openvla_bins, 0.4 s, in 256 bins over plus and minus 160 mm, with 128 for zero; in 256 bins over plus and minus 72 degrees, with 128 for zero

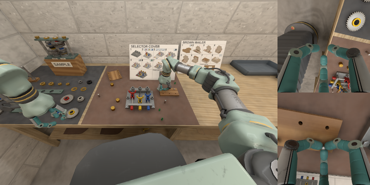R 193 -24 770, 0 69 73, -94 -25 24, 7, tips 0 -12 132, 10 6 132, -10 7 132. L -368 119 418, 0 69 72, -67 -53 51, 23, tips 0 20 147, 17 -10 146, -17 -10 146. Base. Head -12 46. Camera 1376, 0 -69 -72

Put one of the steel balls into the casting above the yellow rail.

128 122 122 128 128 128 0 128 128 129 128 128 128 128 128 128 128 128 128 128 128 128 42 128 128 128 128 128 128 128 128 128 128 128 128 128 128
